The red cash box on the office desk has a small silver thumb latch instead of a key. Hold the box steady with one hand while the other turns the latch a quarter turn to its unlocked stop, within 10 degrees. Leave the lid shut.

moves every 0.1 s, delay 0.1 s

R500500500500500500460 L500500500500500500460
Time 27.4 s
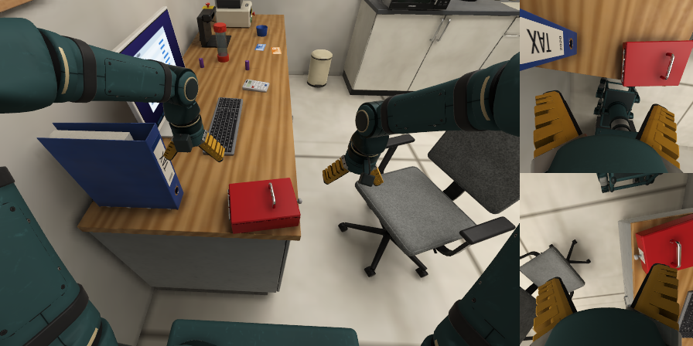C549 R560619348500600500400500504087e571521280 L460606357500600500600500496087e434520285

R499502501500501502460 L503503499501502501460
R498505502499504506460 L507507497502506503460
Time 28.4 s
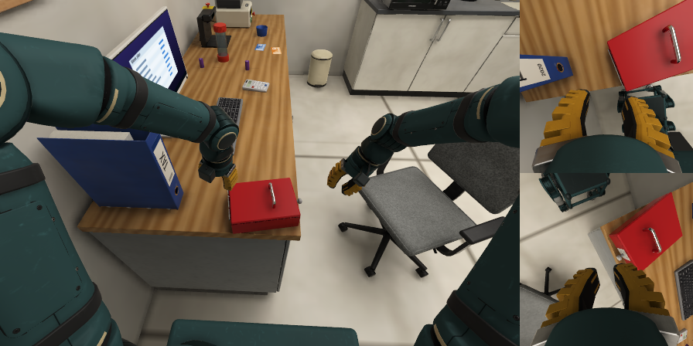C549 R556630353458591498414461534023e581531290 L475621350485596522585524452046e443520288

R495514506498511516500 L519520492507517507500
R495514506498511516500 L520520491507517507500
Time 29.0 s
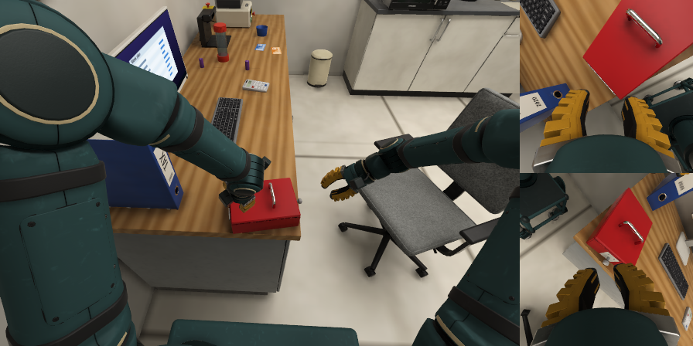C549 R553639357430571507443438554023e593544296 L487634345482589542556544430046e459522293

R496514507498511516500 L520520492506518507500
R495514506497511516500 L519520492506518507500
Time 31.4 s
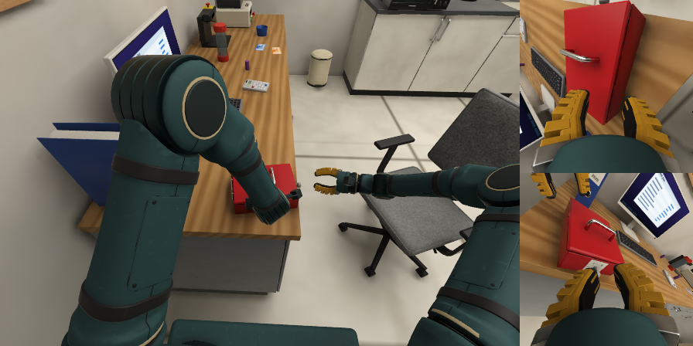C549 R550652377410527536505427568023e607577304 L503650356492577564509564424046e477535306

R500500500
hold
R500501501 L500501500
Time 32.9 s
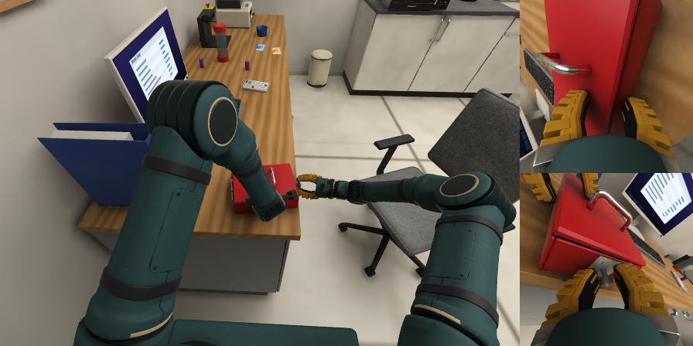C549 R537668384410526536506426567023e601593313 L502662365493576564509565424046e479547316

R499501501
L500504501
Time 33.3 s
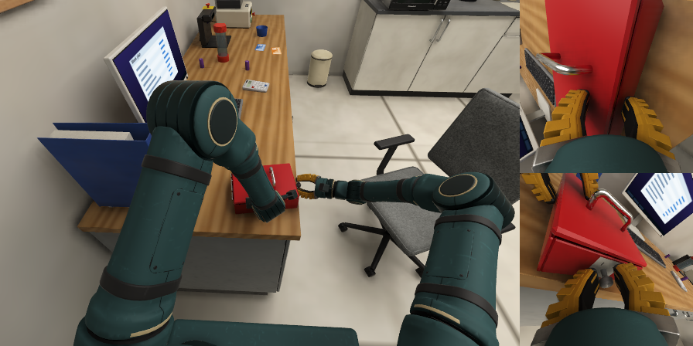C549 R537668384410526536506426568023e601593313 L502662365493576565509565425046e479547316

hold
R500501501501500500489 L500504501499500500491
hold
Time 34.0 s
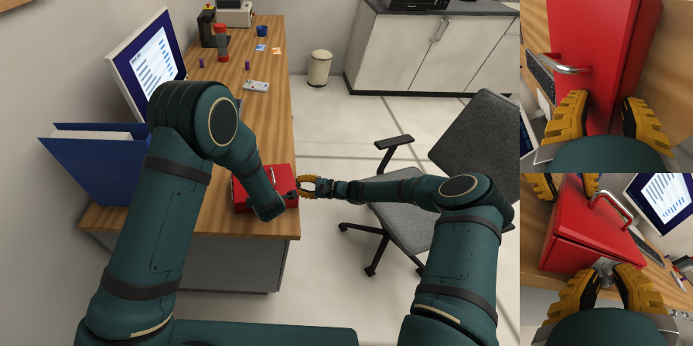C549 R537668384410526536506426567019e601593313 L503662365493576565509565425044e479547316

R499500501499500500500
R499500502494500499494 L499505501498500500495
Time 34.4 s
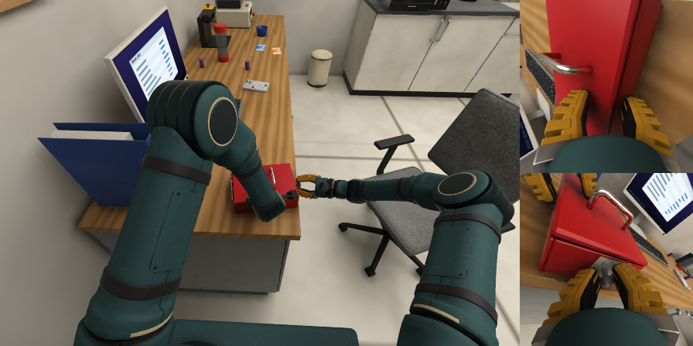C549 R537668384411529534505432573018e599591314 L502662365492576565509565425043e479547316

R498500502483500498500
R498500502482500498500 Le504502500
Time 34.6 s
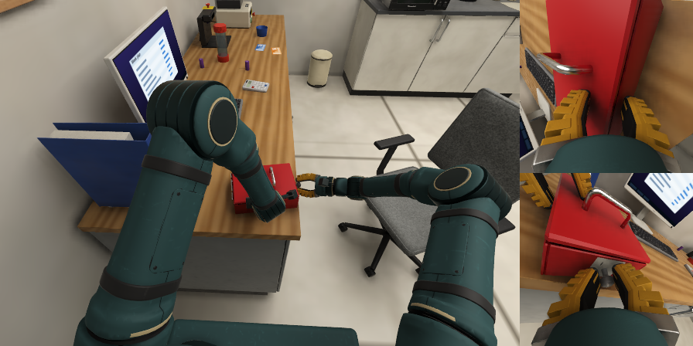C549 R537668384411535530504441580018e596588316 L502662365492576565509565425043e479547316

R498501502481500498500
R498501502481500498500
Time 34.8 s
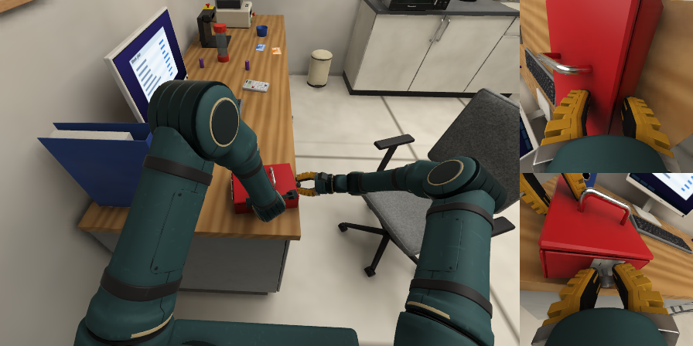C549 R537667385412540525503452588018e592585318 L502662365492576565509565425043e480547316

R498501502481500498500
R498501502481500498500
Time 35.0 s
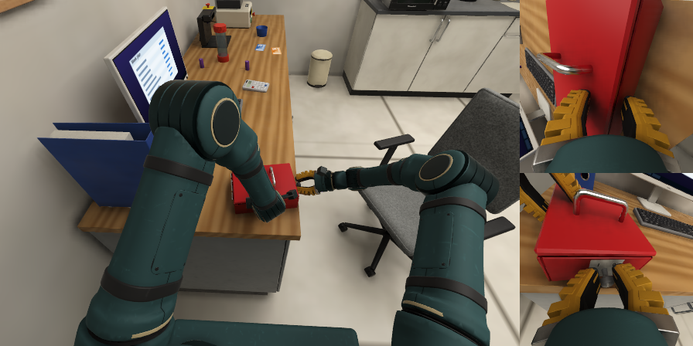C549 R537667385412544519503465594018e588583320 L502662365492576565509565425043e480547315

R498502502481500498500
R498502502481500498500
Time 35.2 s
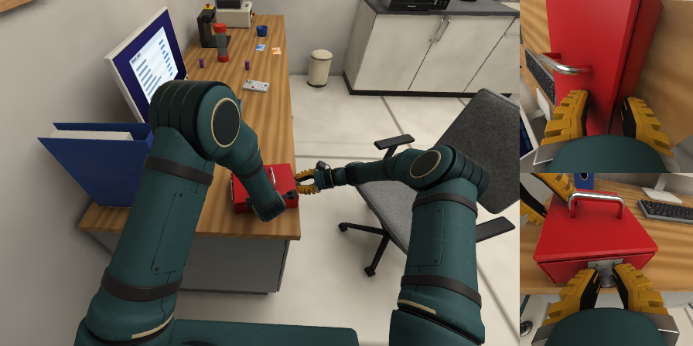C549 R537667385413548513502477597018e584583322 L502662365492576565509565425043e480547315

R498502502481500497500
R498502502481500498500
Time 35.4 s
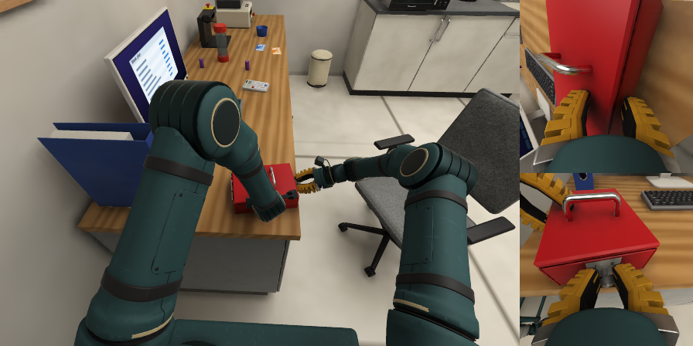C549 R537667386414551506502491600018e581583323 L502662365492576565509565425043e480547315

R498502501481500498500
R498503501481500498500
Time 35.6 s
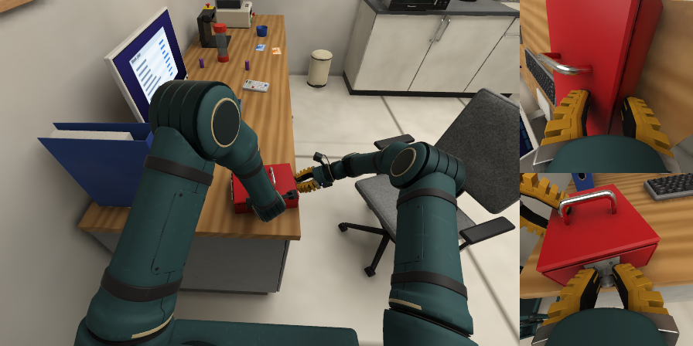C549 R537667386415552499502505600018e577584325 L502662365492576565509565425043e480547315

R498503501481500498500
R498503501481500498500
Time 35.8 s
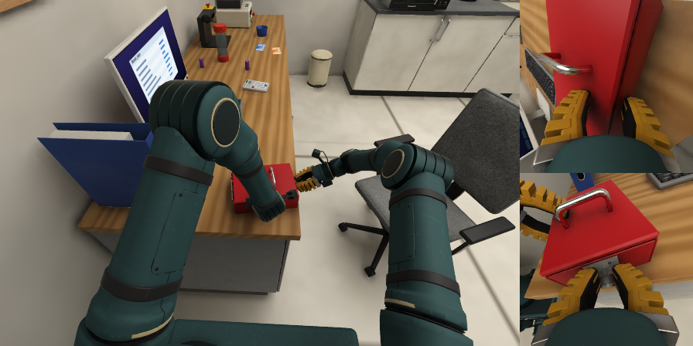C549 R537667387416553492502518598018e574587326 L502662365492576565509565425043e480547315

R498503500481500498500
R498503500480500497500
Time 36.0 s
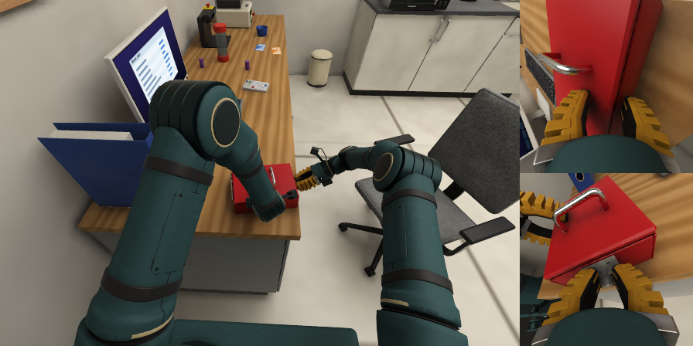C549 R537667387416553485502532595018e572590328 L502662365492576565509565425043e480547315

R498503500481500497500
R498503500481500498500
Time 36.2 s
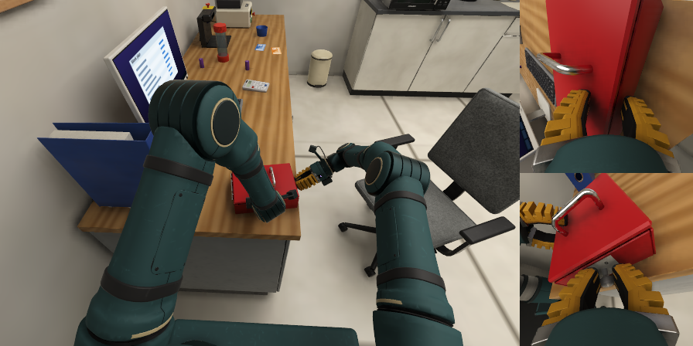C549 R537667387418552477503544590018e569595329 L502662365492576565509565425043e480547315

R498503500481500499500
R498503500483500498500
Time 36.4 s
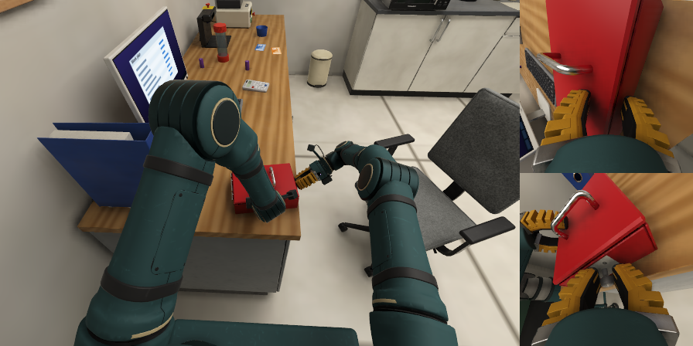C549 R537668387418549470504556583018e567602329 L502662365492576565509565425043e480547315

R498503500487500498500
R498503499492500499500
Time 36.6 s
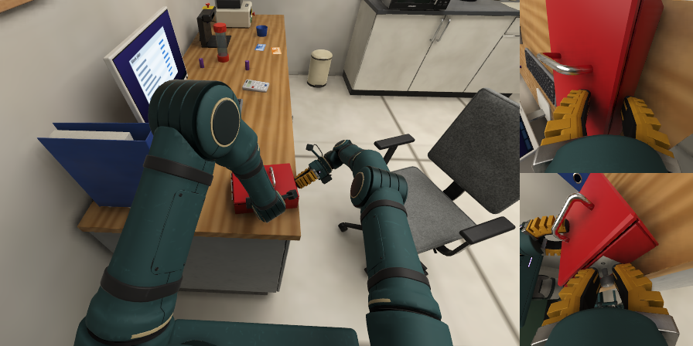C549 R537668388419547466505564577018e565607329 L502662365492576565509565425043e480547315

hold
hold
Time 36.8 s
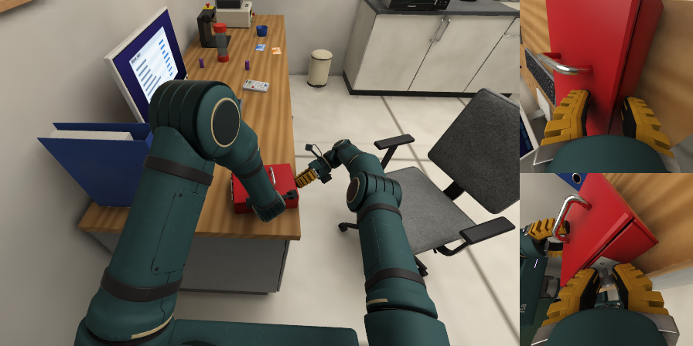C549 R537668388419547465505565576018e565609329 L502662365492576565509565425043e480547315

R499502499499500500510
R499502499499500500506
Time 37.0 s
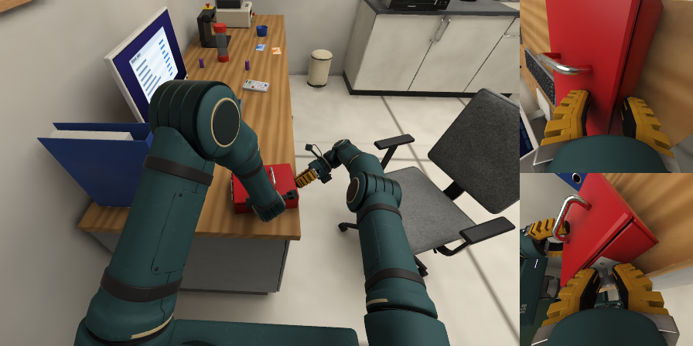C549 R537668388419547465505565575018e565609329 L502662365492576565509565425043e480547315

hold
hold
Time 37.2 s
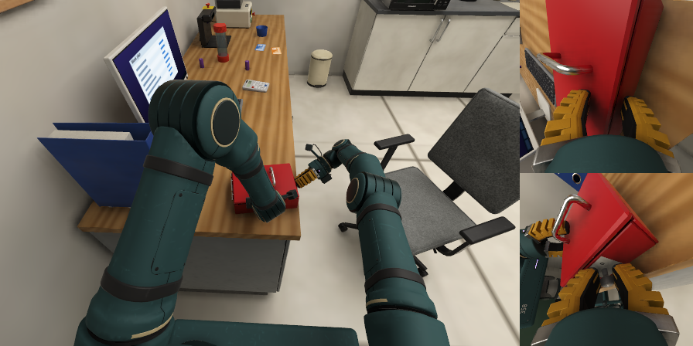C549 R537668388419547465505566575018e565609329 L502662365492576565509565425043e480547315

hold
hold
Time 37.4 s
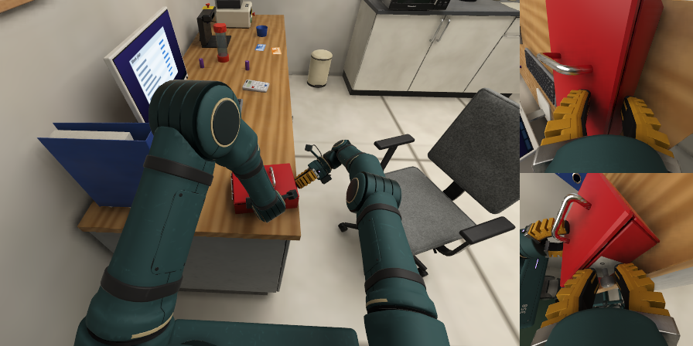C549 R536668387419547465505566575024e565609329 L502662365492576565509565425043e480547315

L499505502499500500510
R505498502 L499505502499500500505
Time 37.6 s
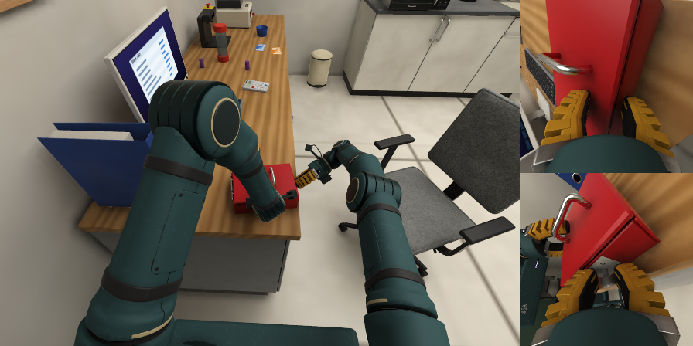C549 R536668387419547465505566575024e565609329 L502662365492576565509565425043e480547315

R511493504 L499504501
R519484504 L501495495
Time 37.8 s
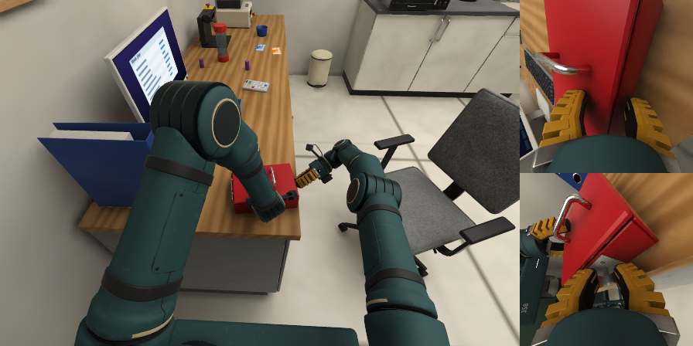C549 R539667388419547465505566575024e566610328 L502663365492576565509565425051e480547315

R525475503500500500540 L502485485
R529467502500500500540 L504472476
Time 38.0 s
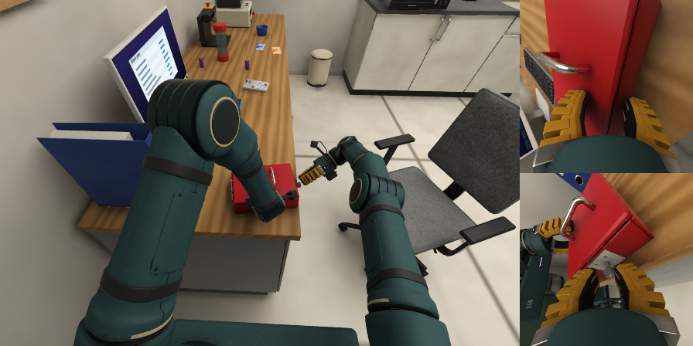C549 R544661388419547465505566575024e568609328 L503660362492576564509565424048e479544313

R530465501500500500540 L504464469
R526469501500500500540 L504463468
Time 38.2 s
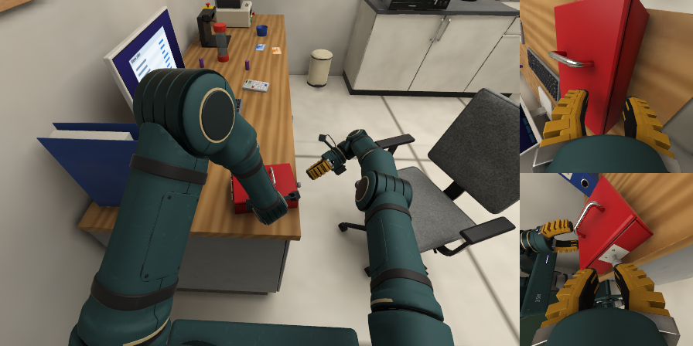C549 R550654389419547465505566575042e571606328 L504652356493576564509564424048e478537308

R520476501500500500533 L503467471
R511486501 L502478481
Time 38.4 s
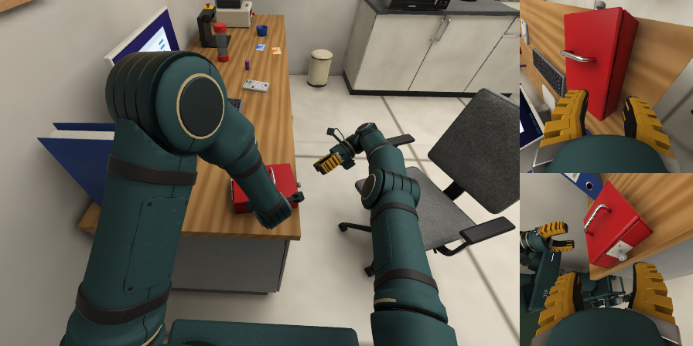C549 R555649389419547465506566575076e573605327 L504645349493576564509565424048e476531302

R505493501 L501490491
L500497497
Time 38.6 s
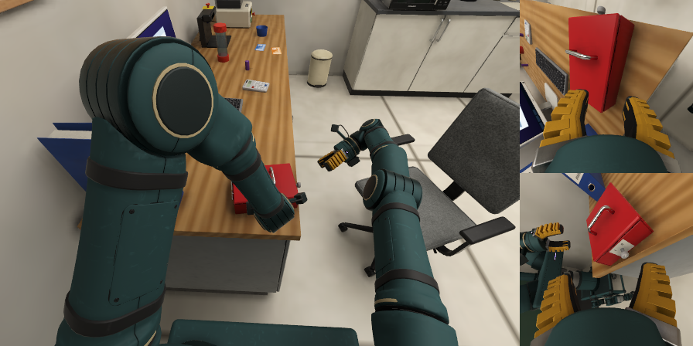C549 R556647389419547465506566575076e573606327 L505642347493576564509564424048e476529299

hold
L500500500
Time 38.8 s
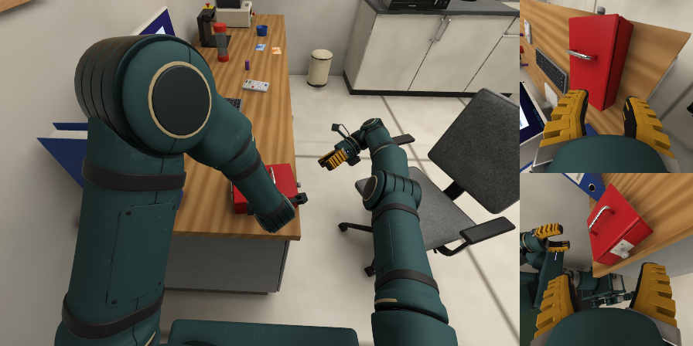C549 R556647389419547465506566575076e573606327 L504642347493576564509564424048e475529299

hold
hold
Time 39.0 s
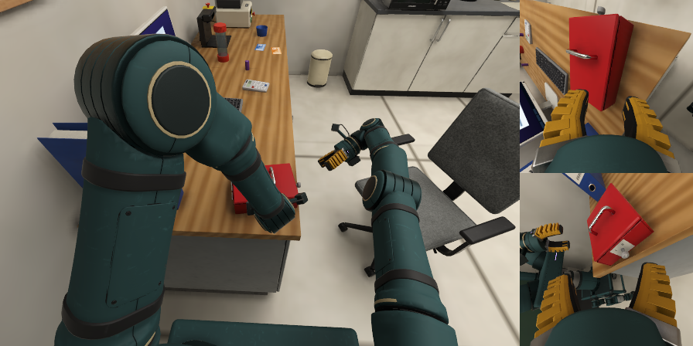C549 R556647389419547465505566575076e573606327 L505642347493576564509564424048e475529299

hold
hold
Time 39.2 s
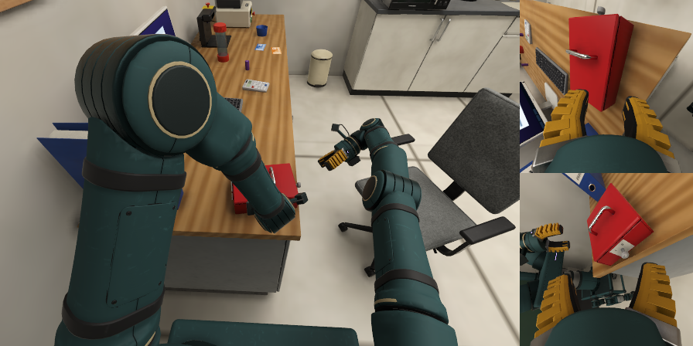C549 R556647389419547465505566575076e573606327 L505642347492576564509564424048e475529299

hold
hold
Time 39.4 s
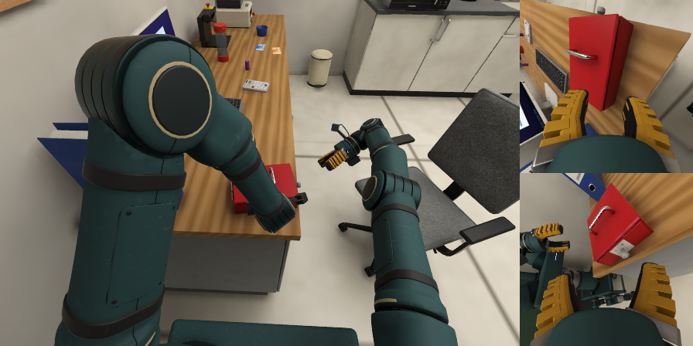C549 R556647389419547465505566575076e573606327 L505642347492576564509564424048e475529299

hold
hold
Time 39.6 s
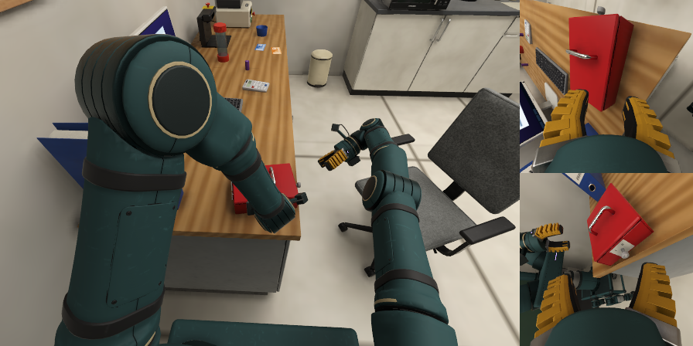C549 R556647389419547465505566575076e573606327 L505642347492576564509564424048e475529299

done
